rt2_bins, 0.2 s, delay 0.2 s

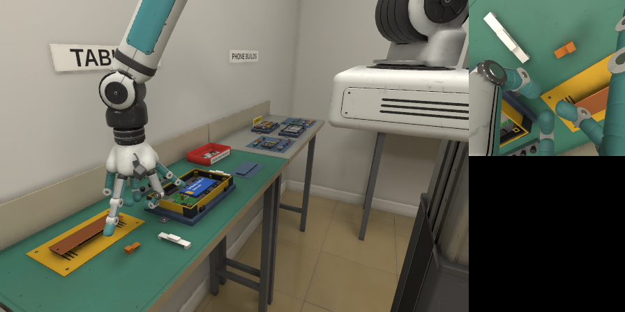R 539 258 83, 0 0 -100, 100 0 0, 24, tips 0 -24 133, 108 -35 133, 11 14 133, -11 15 133, -109 -35 132. Base. Camera 105 640 401, 43 -83 -35, -89 -46 1

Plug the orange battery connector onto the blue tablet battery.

0 128 140 125 128 128 128 229 128 128 126 127 128 129 126 125 126 129 126 126 129 128 129 128 128 128
